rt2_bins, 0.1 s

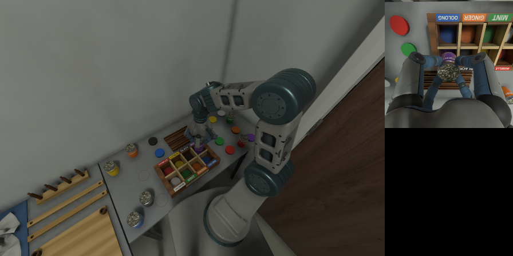R 417 -28 132, 0 0 -100, 45 89 0, 46, tips 0 -33 157, 32 0 157, 0 32 158, -32 0 157. Base. Camera 13 139 756, 61 -20 -77, -31 -95 0

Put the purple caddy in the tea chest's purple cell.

0 128 128 127 128 127 129 206 128 128 128 128 128 128 128 128 128 128 128 128 128 128 128
